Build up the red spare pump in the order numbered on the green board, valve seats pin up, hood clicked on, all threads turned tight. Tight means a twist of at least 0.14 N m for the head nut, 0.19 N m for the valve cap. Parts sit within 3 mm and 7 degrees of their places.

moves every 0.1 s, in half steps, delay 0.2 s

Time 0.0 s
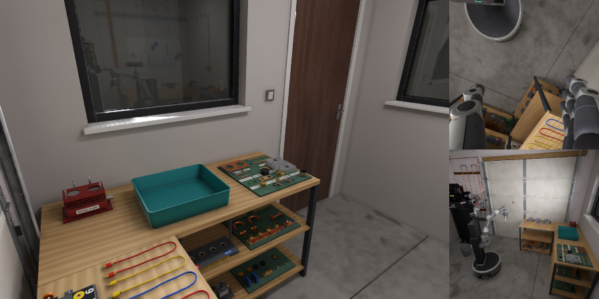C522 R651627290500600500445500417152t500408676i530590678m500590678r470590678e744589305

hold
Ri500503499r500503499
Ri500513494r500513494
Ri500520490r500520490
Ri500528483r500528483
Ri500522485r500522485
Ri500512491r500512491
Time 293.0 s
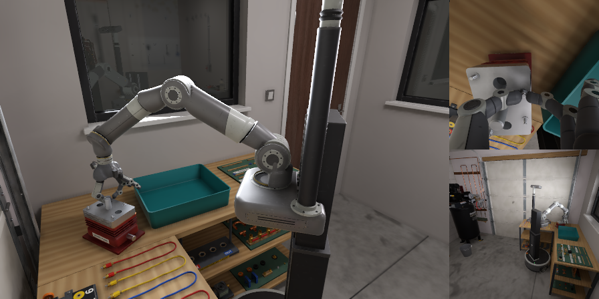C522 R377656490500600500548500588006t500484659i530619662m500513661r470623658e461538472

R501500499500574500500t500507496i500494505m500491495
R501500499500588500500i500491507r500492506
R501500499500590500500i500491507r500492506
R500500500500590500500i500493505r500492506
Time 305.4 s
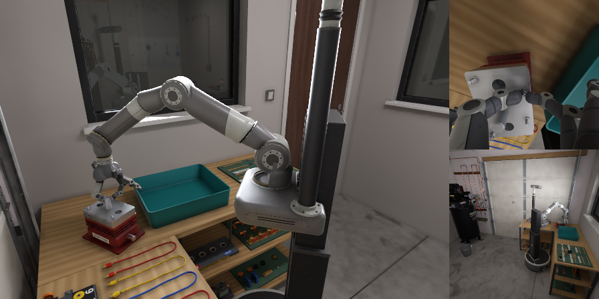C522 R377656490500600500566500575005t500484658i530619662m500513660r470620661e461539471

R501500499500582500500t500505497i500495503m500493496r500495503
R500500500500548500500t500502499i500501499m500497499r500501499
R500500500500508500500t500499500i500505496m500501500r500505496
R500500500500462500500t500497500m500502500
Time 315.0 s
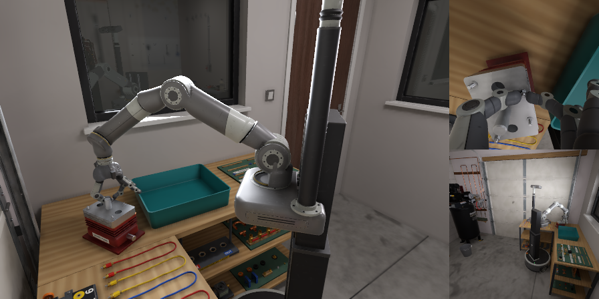C522 R377657490500600501561500579006t500483659i530623658m500513661r470615665e461539471

Rt500505496i500494505m500491494r500499500
Rt500506496i500491507m500490494r500495504
R500500500500506500500t500507496i500492506r500492506
R500500500500538500500i500495504r500492506
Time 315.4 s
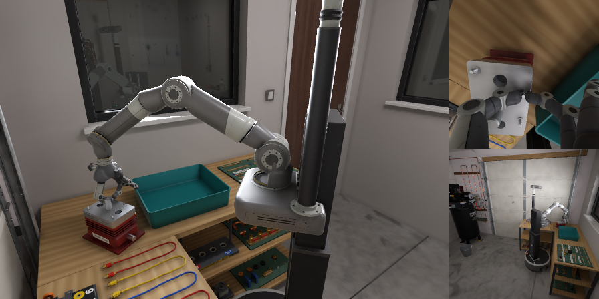C522 R377657490500600501542499591005t500484658i530619662m500512660r470620661e461539473

R501500499500574500500i500498501r500492505
R501500499500588500500r500492505
R501500499500590500500r500493505
R501500499500590500500i500495503r500492504e496504480
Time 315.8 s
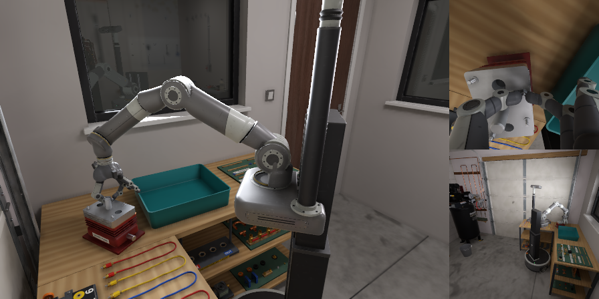C522 R377657490500600501567500575005t500484658i530609670m500513660r470610668e461539470

R500500500500582500500t500505498i500496503m500492496r500495502
R500500500500548500500t500502499i500499501m500497499r500501499
R500500500500506500500t500499500i500503498m500501500r500506497
R500500500500462500500t500497500m500502500r500505497
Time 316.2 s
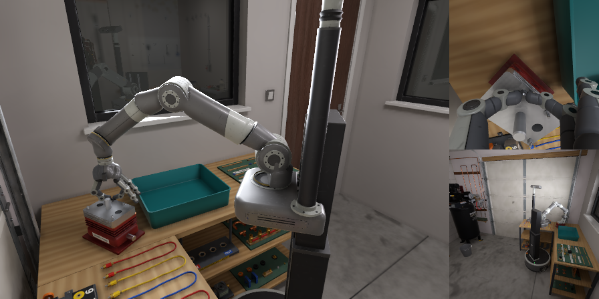C522 R377657490500600500599500516005t500484658i530606671m500513660r470600674e460540465

R500500500500426500500t500496500m500504500
R500500500500412500500t500497500i500503498m500504500r500503498
R500500503500412500500t500506500i500516487m500495500r500519486
R500500503500412500500m500495500
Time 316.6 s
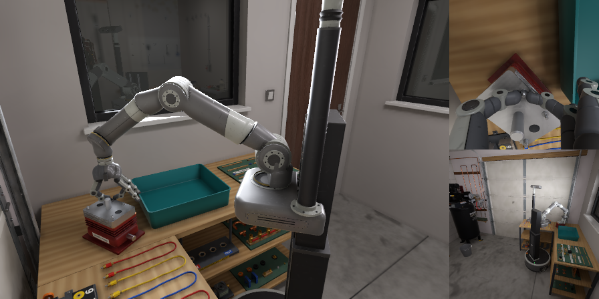C522 R377657490500600500592500539009t500482658i530608670m500514660r470606671e460539467

R499498501500418500500m500494499
R501500501500452500500t500501498m500497498
R501502501500492500500t500503497i500498502m500494496r500498502
R503502500499538499500t500505495i500494505m500491494r500493506
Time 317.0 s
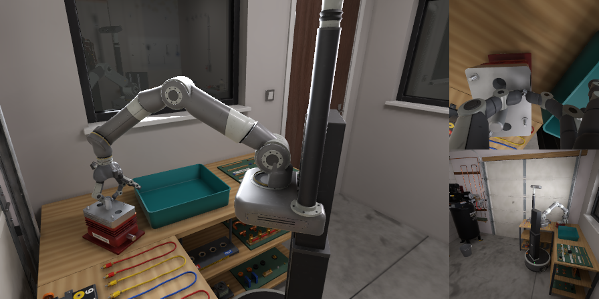C522 R377657490500600501548500588005t500484660i530623658m500513661r470623658e461539472

R501500499500574500500t500507496i500492506m500490495
R501500499500588500500i500492506r500492506e497498479
R501500499500590500500i500492506m500490495r500492506
R501500499500588500500i500492505r500492506
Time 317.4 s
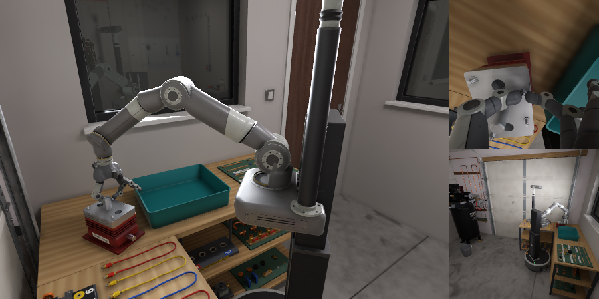C522 R377657490500600501573500569005t500484658i530617663m500512660r470618663e461539469

R501500499500582500500t500505497i500495503m500492496r500495503
R500500500500550500500t500502499i500502499m500497499r500501499
R500500500500508500500t500499500i500506496m500501500r500505496
R500500500500460500500t500497500m500502500
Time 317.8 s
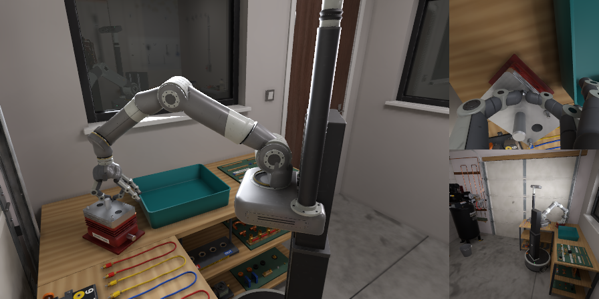C522 R377657490500600500599500516005t500484659i530609668m500512660r470610669e460539465

R500500500500426500500t500496500m500504500
R499500501500412500500t500496500m500504500
R499500501500412500500t500506499i500510493m500495499r500510492
R500500500500412500500m500494499e508498533
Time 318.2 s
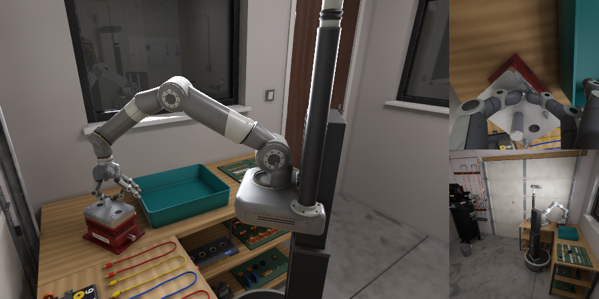C522 R377657490500600500592500539009t500482659i530615664m500514660r470615665e460539466

R501498501500418500500m500495500
R501498501500450500500t500501499m500498499
R500500500500490500500t500503497i500499501m500495496r500498502
R500502500500538500500t500505496i500495504m500492495r500493506
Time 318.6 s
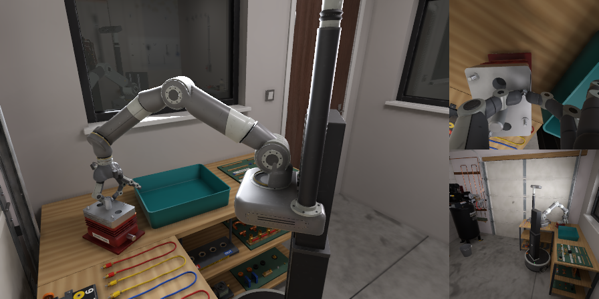C522 R377657490500600500548500588006t500484659i530624658m500513661r470624658e461539473

R500500500499576501500t500506496i500491507m500491494
R500500500500590500500i500492507m500490495r500492506
R500500500500590500500t500507496i500492506r500492506
R500500500500588500500i500492505r500492506
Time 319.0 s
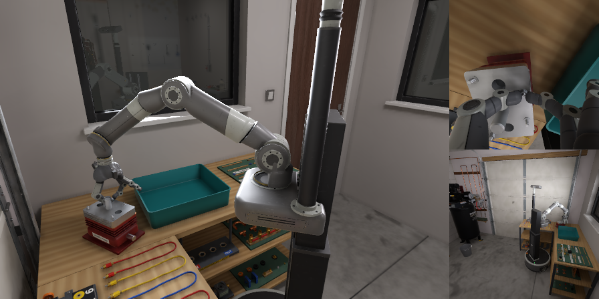C522 R377657490500600500567500575005t500484658i530618662m500513660r470619662e461539471

R500500500500582500500t500505497i500495503m500492496r500495503
R500500500500548500500t500502499i500502499m500497499r500501499
R500500500500506500500t500499500i500506496m500501500r500505496
R500500500500462500500t500498500m500502500
